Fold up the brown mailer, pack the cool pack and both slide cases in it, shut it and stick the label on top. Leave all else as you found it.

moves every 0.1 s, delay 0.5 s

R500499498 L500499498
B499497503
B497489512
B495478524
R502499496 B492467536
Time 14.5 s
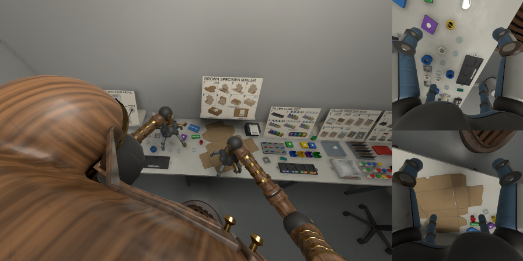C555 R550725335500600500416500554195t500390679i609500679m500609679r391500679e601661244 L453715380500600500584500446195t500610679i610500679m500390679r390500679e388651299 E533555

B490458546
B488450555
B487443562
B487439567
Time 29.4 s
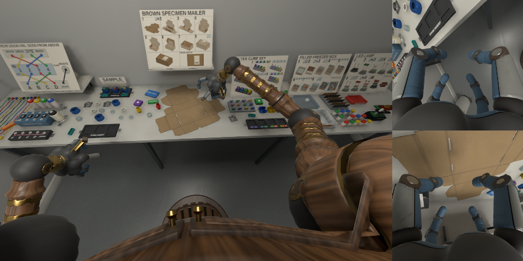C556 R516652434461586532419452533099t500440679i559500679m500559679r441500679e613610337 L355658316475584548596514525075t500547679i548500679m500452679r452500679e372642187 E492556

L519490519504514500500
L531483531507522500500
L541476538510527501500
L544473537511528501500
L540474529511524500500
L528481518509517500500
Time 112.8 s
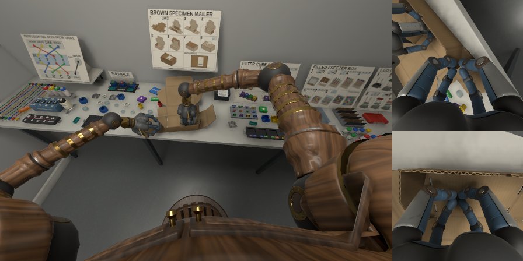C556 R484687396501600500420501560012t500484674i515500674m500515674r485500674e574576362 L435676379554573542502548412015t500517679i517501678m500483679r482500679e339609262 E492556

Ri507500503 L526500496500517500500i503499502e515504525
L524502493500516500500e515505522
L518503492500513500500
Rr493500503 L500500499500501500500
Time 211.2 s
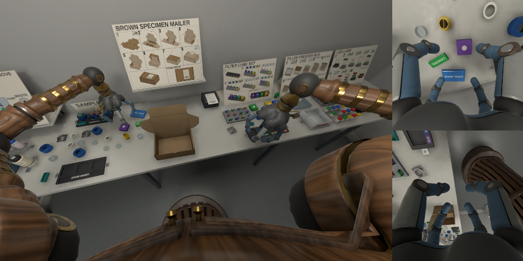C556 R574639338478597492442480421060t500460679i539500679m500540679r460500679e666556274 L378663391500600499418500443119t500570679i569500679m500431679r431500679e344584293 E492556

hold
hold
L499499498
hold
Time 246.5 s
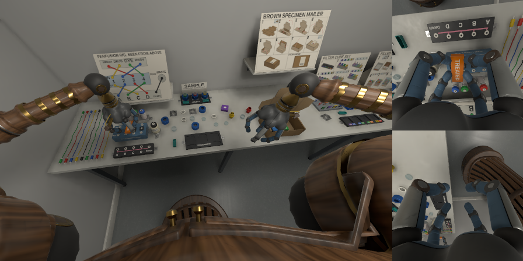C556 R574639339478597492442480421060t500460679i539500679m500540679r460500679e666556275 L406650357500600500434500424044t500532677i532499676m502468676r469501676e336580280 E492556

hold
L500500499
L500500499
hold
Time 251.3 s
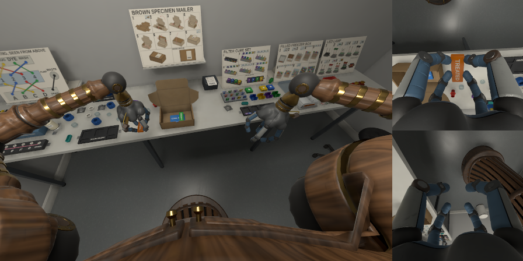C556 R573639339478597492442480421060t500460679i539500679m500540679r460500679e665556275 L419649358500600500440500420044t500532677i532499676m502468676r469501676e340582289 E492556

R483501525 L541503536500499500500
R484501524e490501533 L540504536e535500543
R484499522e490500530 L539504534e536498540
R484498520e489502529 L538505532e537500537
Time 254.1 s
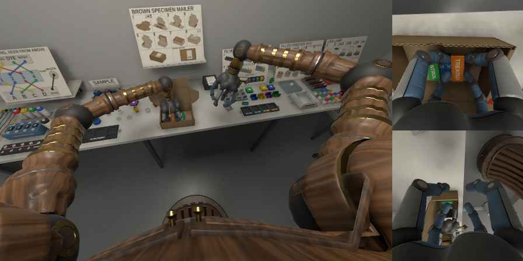C556 R532639400478597491444479420060t500460679i540500679m500540679r460500679e628560337 L456681401500600500442500418054t500537677i536499676m502464676r464501676e383595327 E492556

hold
R500498499 Lm500499500
L500499498i501500500
hold
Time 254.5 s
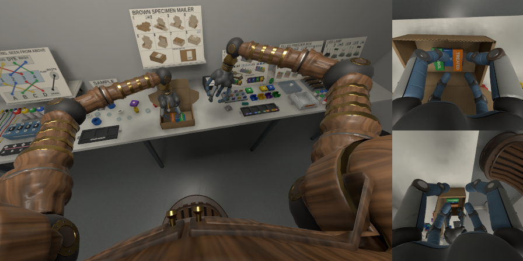C556 R526641409477597490445479420060t500460679i539500679m500540679r460500679e619563343 L456668399500600500442500418061t500541678i541500678m500460678r460500678e381590327 E492556

R499499499
R498499500
hold
hold
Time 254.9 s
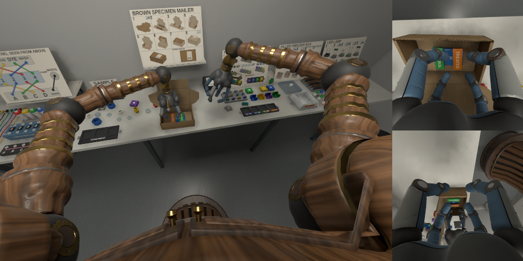C556 R526641409477597491444479419060t500460679i540500679m500540679r460500679e618564344 L456667399500600500442500418065t500542679i542500679m500458679r458500679e380588327 E492556

R499499499
hold
R498498499500501500500 L498495498i499500500m500501500r501500500
R492491500500504499500 L492479492r500499500
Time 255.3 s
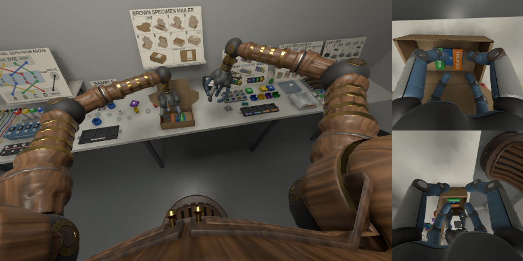C556 R526641410477597491445479419060t500460679i540500679m500540679r460500679e618564344 L456667399500600500442500418065t500542679i543500679m500458679r458500679e380588327 E492556

R485484500500506499500 L485463488r500499500
R480481501500507500500 L476460489r500500501e480480491
R480484503500508500500 L469464493m500501500r501500500e479482489
R481487505500509499500 L463469496t500497499i495500498m500505498r506500498e479483488
R482489507501509499500 L459473498t500499500i499500500m500501500r501500499
R482491508501508500500 L458475501t500498499i496500499m500504499r504500499
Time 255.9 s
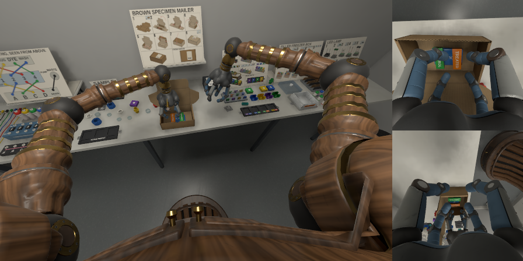C556 R524640410477597491442479421060t500460679i540500679m500540679r460500679e617563344 L455664397500600500442500418064t500542679i542500679m500458679r458500679e378587326 E492556

R483494509500508500500e482496509 L461476504500500499500t500495499i493500498m500507498r508500498
R484496509500509500500e479496511 L465476512500500493500t500500501i501500501m500498501r498500501
R485498510500508500500e481498509 L469477521499500488500t500502501m500497501r497500501
R486501512501505500500e481503509 L474480530499501485500t500502501i504500502
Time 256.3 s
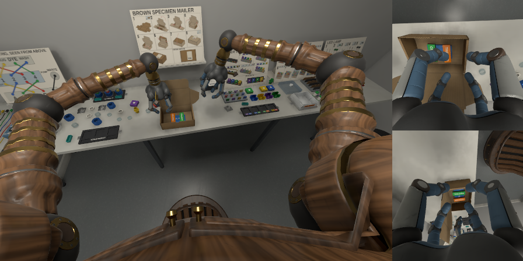C556 R516633412477597494433480429060t500460679i540500679m500540679r460500679e612559348 L443648395500600500442500418062t500542678i541500678m500460678r460500679e368579321 E492556

R487504514e479507510 L481486537499501485500
R488508516e476509511 L495500539500500491500
R490510515 L507511534500500497500
R495507508500501500500 L510510519501500500500
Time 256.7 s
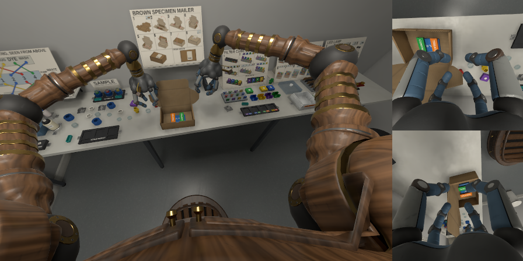C556 R509631417477597497424480438060t500460679i540500679m500540679r460500679e605556351 L426637397505600500442503419054t500538678i536500677m500464677r465500677e360575314 E492556

hold
L501499497
hold
hold
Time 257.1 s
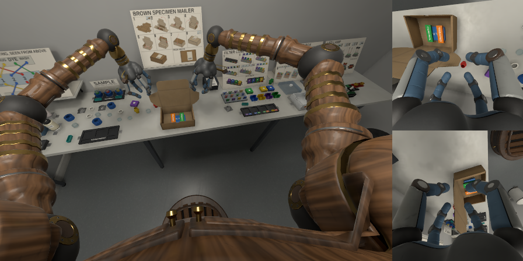C556 R503633423477597498422481441060t500460679i540500679m500540679r460500679e598558355 L419633413525597498443513419060t500540679i540500679m500461678r461500678e364576317 E492556

hold
R501501501
R502501500
hold
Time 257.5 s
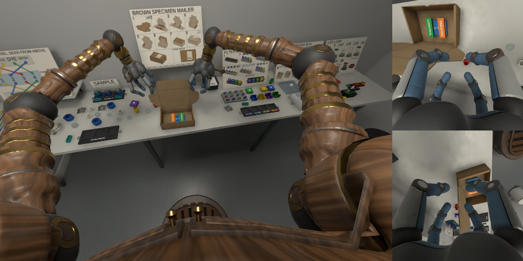C556 R501635425477597498421480442060t500460679i540500679m500540679r460500679e595559355 L420635417525597499443513419060t500540679i540500679m500461678r461500678e367577320 E492556

hold
hold
hold
R499509499501499500500 L503509498
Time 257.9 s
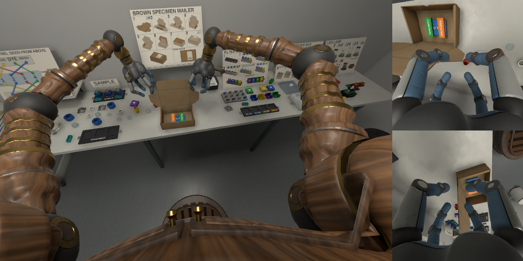C556 R501635425477597498421480442060t500460679i540500679m500540679r460500679e595559355 L420635418525597499443514419060t500540679i540500679m500461678r461500678e368577320 E492556

R497519498502497500500t500503500i497500500m500497500r503500500 L506518497501499500500t500497500i497500500m500502501r502500501
R496520498t500505500i495500500m500495500r505500500 L507519497502499500500t500495500i495500500m500504501r504500501
R497514498501498501500m500495500r507500500 L505514498t500495500i494500500m500507500r507500500e503508501
R498509498t500505500i495500500m500495500r505500500e495505502 L503509498t500495500i494500500e504502503
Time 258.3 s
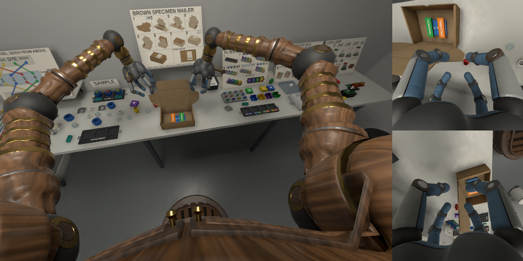C556 R502635425477597499421480442060t500460679i540500679m500540679r460500679e595559355 L420635418525597499443514419060t500540679i540500679m500461678r461500678e368577320 E492556

R499506498501500500500t500505500i495500500m500495500r505500500e494502503 L502506498t500495500i494500500m500506500r506500500
R500503499t500505500i495500500m500495500r505500500 L502504498t500495500i494500500m500505500r505500500
R500502499t500505500i495500500m500495500r505500500 Lt500498500i498500500m500502500r502500500
Rt500502499i496500498m500496498r504500498 L501500499t500496499i494500498m500506498r505500498
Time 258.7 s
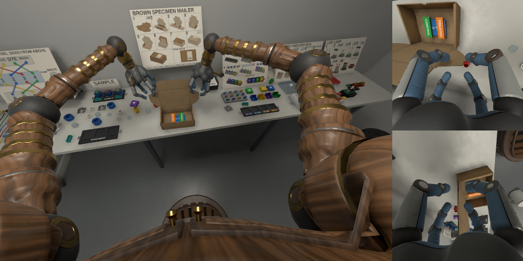C556 R500641425477597499423481439055t500463679i537500679m500538679r462500679e595563356 L422641417524597500444514419056t500537679i538500679m500462679r462500679e367581319 E492556

R500500499t500506497i491500496m500491496r508500496 Lt500498500i498500500m500502500r502500500
Rt500503500i496500500m500496500r503500500 Lt500497499i495500498m500504498r504500498
Ri499500502r501500502 Lt500499501i499500501m500501501r500500501
Rt500501502i500500502m500499502r500500502 Lt500496501i496500501m500504501r504500501
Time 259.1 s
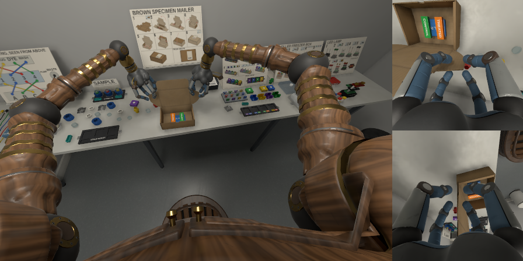C556 R500644425477597500423482439043t500469679i531500679m500532679r469500679e595564356 L423645417525597501444515419042t500531679i531500679m500469679r469500679e367582319 E492556

Rt500503501i497500501m500496501r503500501 Li497500501m500503501r503500501
Rt500504500i495500500m500495500r505500500 Lt500494500i494500500m500505500r505500500
Rt500505500i495500500m500495500r505500500 Lt500494500i494500500m500506500r506500500
Rt500505500i494500500m500494500r506500500 Lt500494500i494500500r505500500
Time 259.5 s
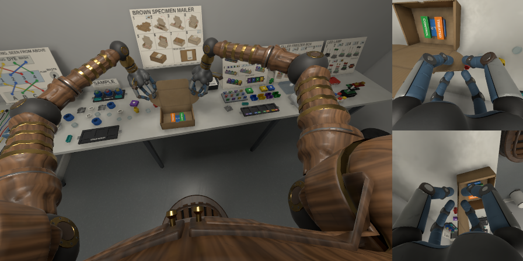C556 R500645425477597500423482439030t500475677i524500677m500524677r476500677e594564356 L423645417525597501444515419035t500528678i527500678m500473678r473500678e367582319 E492556

Rt500505500i495500500m500495500r505500500 Lt500494500i494500500m500506500r506500500
Rt500505500i494500500m500494500r506500500 Lt500494499i493500499m500506499r506500499
Rt500505500i494500500m500494500r506500500 Lt500494499i493500499m500506499r506500499
Rt500505500i494500500m500494500r506500500 Lt500494500i494500500m500506500r506500500
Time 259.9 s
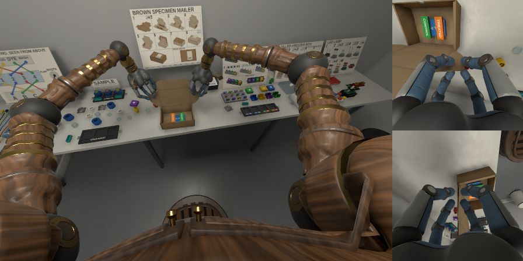C556 R500645425477597500423482439025t500478679i523500679m500522679r477500679e594564356 L423645417525597501444515419027t500523679i523500679m500477679r476500679e367582319 E492556

Rt500505500i496500499m500498499r506500499 Lt500497500i499500500m500501500r500501500
Rt500503498i494500496m499494496r506500496 Lt500497497i493500495m500506496r506501496
Rt500506495i488499493m499488492r511500493 Lt500493494i488500491m501512492r511501492
Rt500509493i483499490m499482490r515500490 Lt500491493i484500490m501515490r515501491
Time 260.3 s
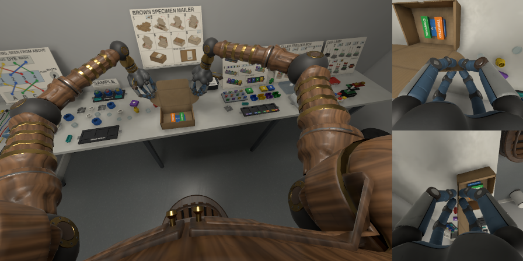C556 R500645425477597500423482439013t500484679i517500679m500516679r483500679e594564356 L423645417525597501444515419013t500515679i516500680m500483679r483500679e367582319 E492556

Ri485499491m499484491r514501491 Lt500491495i485500492m501513492r513501493
hold
Li486499492
Rr513502492 Lm502512493
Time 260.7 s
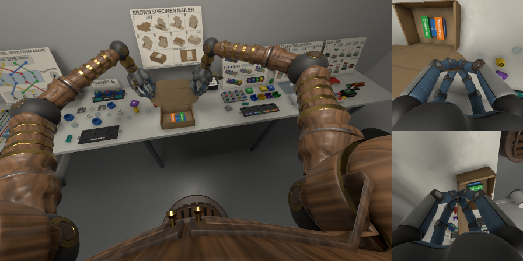C556 R500645425477597500423482439007t500487680i514501680m501514680r487500680e594564356 L423645417525597501444515419007t500512679i513500680m499485679r485499679e367582319 E492556

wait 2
R500499494501507500500 L501499494501492501500
R500499490502514500500 L502499490502484501500
R499498488502517500500 L503498487502481500500
R498498488502517500500i486498492 L504498488502481500500
R498499489502516501500e503493499 L504499489502481500500r512503493e492502492
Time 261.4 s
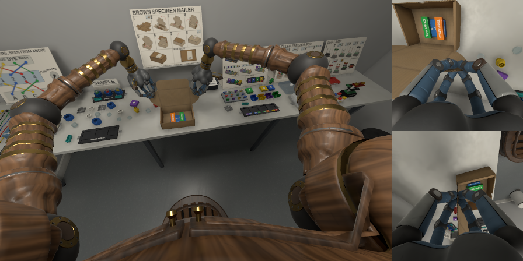C556 R500645425477597500423482439005t500488678i512501679m500512679r488499678e594564356 L423645417525597501444515419004t500512678i511500678m499487678r487499678e367582319 E492556

R498500490502516501500 L505500490502481500500
R497500490502517501500 L506500490502481500500i486498491
R496500490502517501500 L507500489502481499500i486497491r513504492
R495499490502517501500 L507499490502481499500
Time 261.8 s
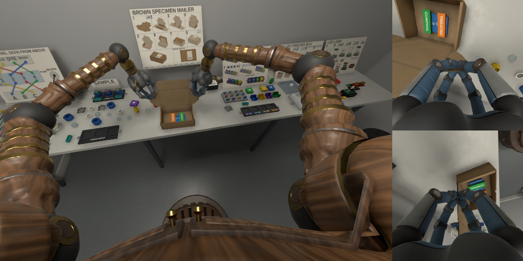C556 R499645423477597506414483452005t500488678i512501679m501512679r488499678e598562354 L424645414523597507460516410004t500511678i511500678m499487678r487499678e363584314 E492556

R495500490501516501500e494493502 L508500490502482499500m502511494
R495500491501516501500e493494503 L508500491502482499500r513505493e500504499
R495500492502516501500i486498492m499486492r513504493 L508500492502481499500i486497492e501502500
R494500491502517501500 L509500492502481499500
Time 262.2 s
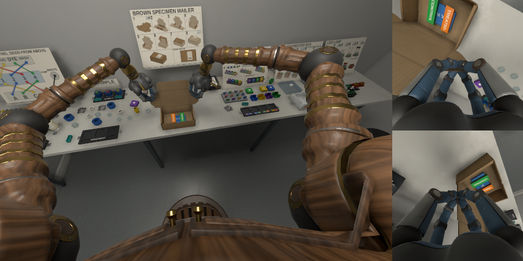C556 R498646419479597515405483475005t500487678i512500679m501512679r488499678e601559353 L426645410519597516487519403004t500511678i512501678m500488677r487499678e358586309 E492556

R494501491502517502500 L509501492502481499500
R494500492502517502500 L509500493502481499500t500492495
R494500493502516502500 L510500494502481499500
R493500494502516502500e487500505 L510500495502481499500e507506506
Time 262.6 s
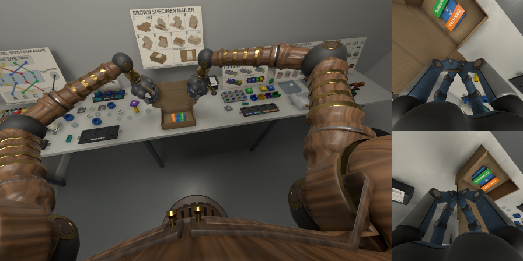C556 R496646416482596522402482499005t500487678i512500679m501511679r488499678e600556354 L428646407514596524515522404004t500511678i512501678m500488678r487499678e356588306 E492556

R493501493502516502500 L509501495502482499500e508504507
R491501493502517502500 L510500496502482498500e509504508
R489501493503516502500 L511501497503481498500
R492504490507511502500 L512501497504482498500t500491495i486496492m503511494r513506493
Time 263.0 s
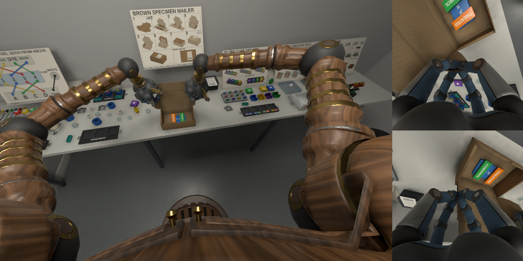C556 R494646413487595529405480523005t500487678i512500679m500512679r488499679e598555354 L431646404508595530542524413004t500511678i512501678m500488678r487499678e356591306 E492556

R497507488511506502500i486496492r514505492 L512502495506484499500
R501511484514502503500 L510506490511491500500
R502514481516500503500e504514499 L507510483516497502500e492518483
R502516481517500502500e502518500 L504513480519500503500e488521477
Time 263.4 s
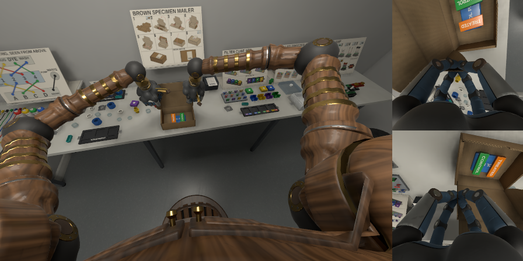C556 R491647411492594534414476545004t500487678i512500679m500512679r488499679e593555356 L435647403501594534565525428004t500511678i512501678m500488678r487499678e359592308 E492556

R502517484517500502500e499523501 L503515481519501503500m506511493e490525475
R502518486517499502500e498528501 L503517483519501503500e493527475
R502519487517499502500e495531501 L503517485519500503500e495527475
R502520488517500502500e492534501 L503519486519500503500e497528475
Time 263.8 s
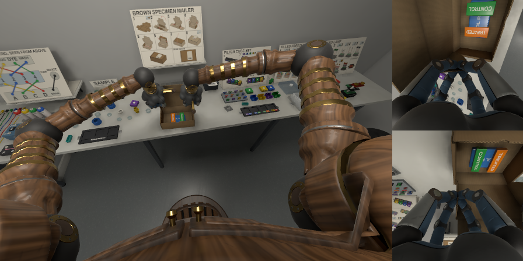C556 R489649407493587548421466551004t500488678i512501678m500511679r488499679e593557356 L439648401494590543579530447004t500511678i511500678m498487678r487500678e361598308 E492556

R502520490518500502500i487495492m499487492r514506491e490535501 L503520487519501503500e499528475
R502520491518500502500e488536500 L503521488519501503500e501528475
R501519491516500502500e488533499 L503520490518501503500e504526478
R500512494510500501500 L502513493511501503500
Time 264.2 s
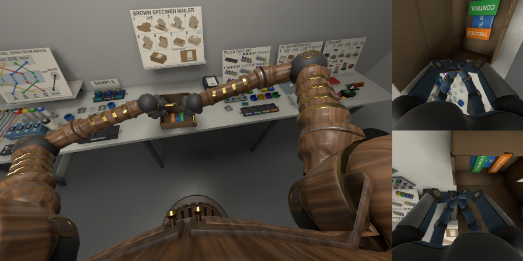C556 R490655401490572569423451540004t500488678i512500678m500511679r488499679e594565357 L440654395490575566578547459004t500511678i511500678m498487678r487500678e357608298 E492556

Lt500490494i488498493m507511494r512504493
hold
R501500499 L502501499500500500500
hold
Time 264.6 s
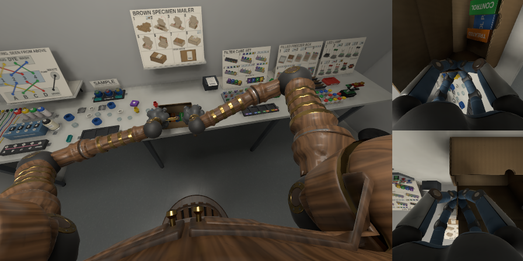C556 R491662398488552585425439526004t500488678i512500678m500511678r488499678e590579357 L441662391487553584576559474004t500511678i511499678m498487678r487500678e356620287 E492556

hold
Rt500507497i490496494m499490495r511504494 Lt499487492i484499490m508516491r516504490
Rt500502499i496498498m500497498r504502498 Lt499479485i472499480m508528481r528504480
Rt500499500i501500500m500501500r499500500 Lt499473479i463499470m507537471r536503470
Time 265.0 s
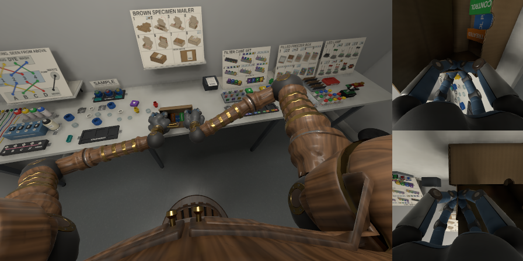C556 R491665396487544589426436521004t500488678i512500678m500511678r488499678e588584357 L441665389487544589575563480005t500511678i511499678m498487678r487500678e356624283 E492556

Ri501500500m500501500r499500500 Lt499473479r536504470
Rt500498500i502500500m500502500r498501500 L501500499t499473480m508536472
Rt500498499i502499499m500502499r498501499 Lt499474480r535504472
Rt500494500i507499500m500507500r494501500
Rt500488500i512499500m500511500r488502500
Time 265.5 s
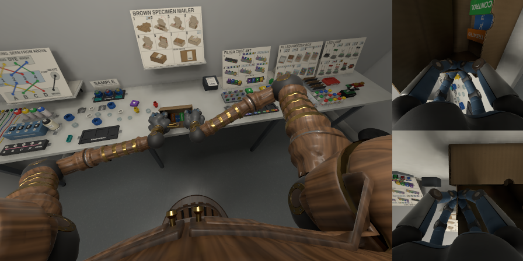C556 R491665396487544589426436521005t500487678i512500679m500512679r487499679e588584357 L441665389487544589575563481003t500510677i510499678m498487678r488499677e357624283 E492556

Rt500487500i510500501m500510501r487502500
Rt500489500r489502500
R501498497t500497500r496501500
R503493485t500503501r501500501
R505487475500499500500t500502501i499500500r501500501 Lt499473480m509536472
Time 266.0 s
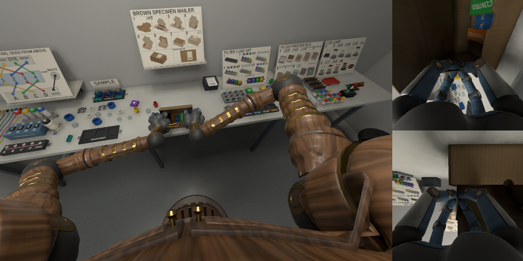C556 R491665396487544589426437521013t500483678i516500678m500515678r484498678e588584357 L441665389487544589575563481002t500510677i510499677m498488677r488499677e357624283 E492556

R508487480497495500500t500504500r504500500e516484498
R513489491493491501500t500504498i493500497m500494497r506500497e530469494
R523491500490488501500t500502500i499500500m500499500r502500500e548458486 Lt499473479
R531492503489486501500t500502499i497500498m500496498r503500498e556449479
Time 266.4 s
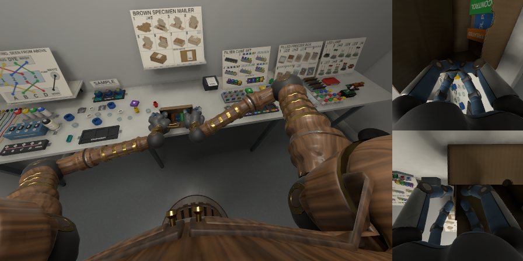C556 R491665396487544589425437521036t500469678i525500679m500525679r471500678e588584357 L441665389487544589575563480002t500510677i510499677m499488677r488499677e357624283 E492556

R536493504488485501500t500506497i491500496m500491496r509500496e556445472
R534493504488485501500t500500501i501500501m500501501r499500501e548444470
R526492503488485501500t500502499i497500499m500497499r503500499e534445473
R517491502489485499500t500498502i505500503m500505503r496500503
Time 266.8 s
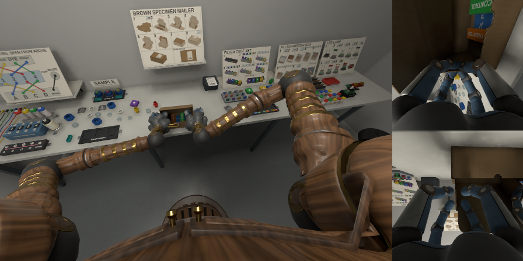C556 R494660388481549585424437519030t500474678i523500678m500524679r475500678e595578356 L441665389487544589575563480002t500509677i510499677m499488677r488499677e357624283 E492556

R508490503491485496500t500501500i499500500m500499500r501500500e500449489
R501487506493484493500t500505498i493500497m500492497r507500497e485450496
R496485508494484491500t500499500i501500500m500501500r499500500e472447501
R494483510494484491500t500503499i495500498m500495498r505500498e461444503 Lt499473479i464499471m510536472r534505473
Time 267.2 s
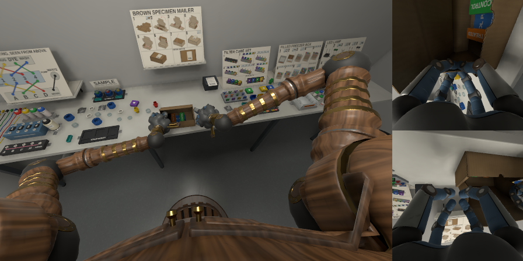C556 R506658390464561570422439513020t500478677i517500676m500518676r480500676e617556345 L441665389487544589575563480002t500509677i510499677m499488677r488499677e356624283 E492556

R492483511494484491500t500498502i505500503m500505503r496500503e449442503 Lt499473479
R491483512495485492500t500501500i499500500m500498500r501500500e442446503 Lt499473479
R493488508497491495500t500507496i489500494m500489494r510500494e461468502 Lt499473479
Rt500501500i499500500m500499500r501500500e486491501 Lt499473479
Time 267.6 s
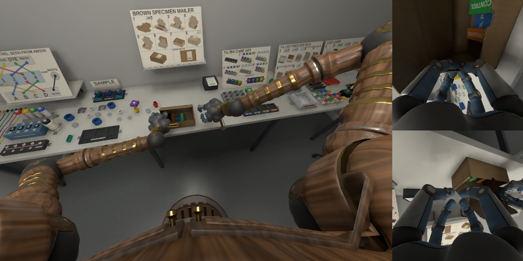C556 R510654391454572552417445503020t500479677i518500677m500518677r480500677e619535339 L441665389487544589575563480002t500509677i510499677m499488677r488499677e356624284 E492556

Rt500503499i496500498m500496498r505500498 Lt499473478
Rt500505497i492500495m500492495r508500496e505506502 Lt499473478i464498471
R501499499t500497502i507500503m500507503r494500503e509509502 Lt499473478m510535472
Rr492500505e509510502 Lt499473479
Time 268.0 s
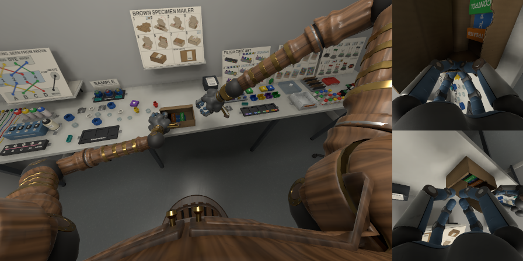C556 R507648395453581535412455486019t500479678i518500677m500518678r480500677e601512340 L441665389487544589575563480002t500510677i510499677m499488677r488499677e356624283 E492556

Ri509501505 Lt499473479
Rm500504502e508510501 Lt499473479
Re512514501 Lt499473479
Re512514501 Lt499473479
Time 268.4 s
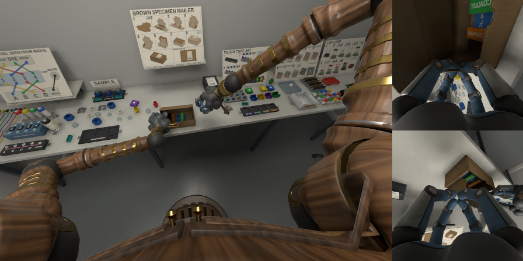C556 R506647396454582533411457484007t500484675i511499674m500511674r487500674e599510339 L441665389487544589575563480002t500509676i510500677m499488677r488499677e356624283 E492556

Re511514501 Lt498473479r534506474
Re513516501 Lt498473479
Re513518501 Lt498473479
Re514520501 Lt498473478
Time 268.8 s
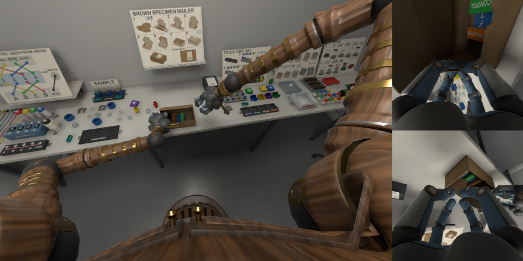C556 R506647396454582533411457484021t500479678i520500679m500520678r480500679e604514339 L441665389487544589575563480002t500509676i510500677m499488677r488499677e357624283 E492556

Re515522500 Lt498473478
Re514523500 Lt498473478
Re515525499 Lt498473478
Re516527499 Lt498472478
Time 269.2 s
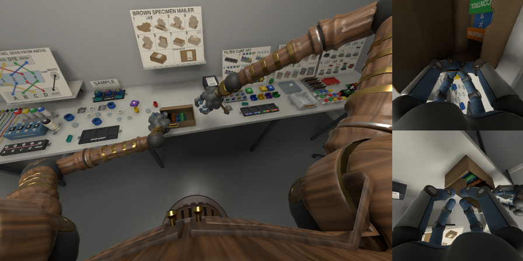C556 R506647396454582533411457485021t500479679i521500679m500520679r480500679e610520339 L441665389487544589575563480002t500509676i510500677m499488677r488499677e356624283 E492556

Re514528499 Lt498472478i464497471
Re515531498 Lt498472478
Re515531497 Lt498472478
Re513532497 Lt498472478m511535472
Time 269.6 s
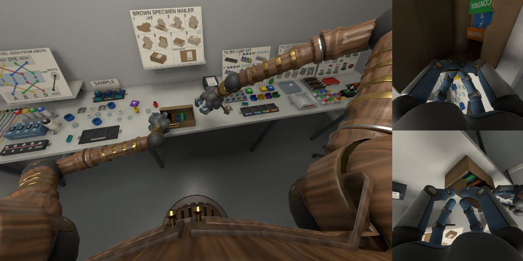C556 R506647396454583533411457485021t500479679i521500679m500520679r480500679e617528338 L441665389487544589575563480002t500509676i510500677m499488677r488499677e356624283 E492556

R499499500500499500500i499500500m500499500r501500500e510528498 Lt498472478
R495495505499493496500m501500500r500501500e492501507 Lt498472478r533507474
R491490511497488493500m500499500r501500500 Lt498472478
R486489514495485491500t500503499i495500498m500495498r505500498 Lt498472478
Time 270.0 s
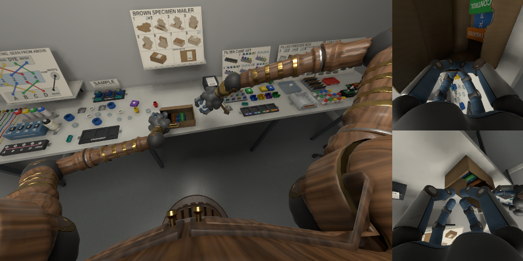C556 R506647396454582533411457485021t500479679i521500679m500520679r480500679e624540337 L441665389487544589575563480002t500509676i510499677m499488677r488499677e356624283 E492556

R484491514495484491500t500502500i499500500m500499500r501500500 Lt498472478
R480495513497484492500t500502499i497500498m500497498r503500498 Lt498472478
R476499512499484493500t500504498i493500497m500493497r507500497e465509523 Lt498472478
R468501512500483493500t500500501i499500500m499500500r501500500e458511525 Lt498472478
